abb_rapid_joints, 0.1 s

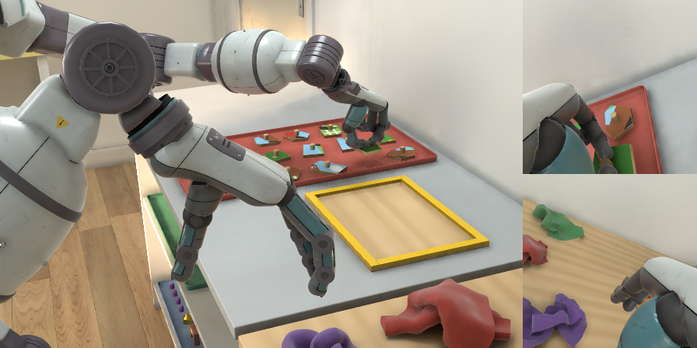R joints 63 54 -7 118 53 -98 27, 682 -397 263, 0 0 -100, 100 0 0, 119, tips 21 -14 152, 30 130 154, 6 130 155. L joints 73 53 -43 91 28 -84 70, 821 487 46, 2 2 -100, -71 -70 -3, 0, tips 24 -42 133, 27 -69 135, 9 -54 80. Torso joints 411. Base. Camera 787 -1026 654, -13 90 -41, 99 12 -4
T_ROB_R: MoveAbsJ [62.7,53.7,-7.5,118.5,52.8,-97.8,27.2], vmax, fine, tool0;
T_ROB_R: g_MoveTo 119.0;
T_ROB_R: Set_thumb [21.3,-13.5,151.9];
T_ROB_R: Set_index [30.0,129.5,153.6];
T_ROB_R: Set_middle [5.7,130.2,154.5];
T_ROB_L: MoveAbsJ [73.3,53.0,-43.5,91.4,27.9,-83.7,70.3], vmax, fine, tool0;
T_ROB_L: g_MoveTo 0.0;
T_ROB_L: Set_thumb [23.6,-41.7,133.4];
T_ROB_L: Set_index [27.4,-69.3,135.2];
T_ROB_L: Set_middle [8.6,-54.4,79.6];
Set_torso [410.6];
Set_base [0.0,0.0,0.0];

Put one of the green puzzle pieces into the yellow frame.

T_ROB_L: MoveAbsJ [73.0,53.7,-43.6,93.0,29.8,-80.3,65.4], vmax, fine, tool0;
T_ROB_L: Set_thumb [24.7,-46.2,131.8];
T_ROB_L: Set_index [28.1,-64.9,133.0];
T_ROB_L: Set_middle [8.6,-56.2,79.0];
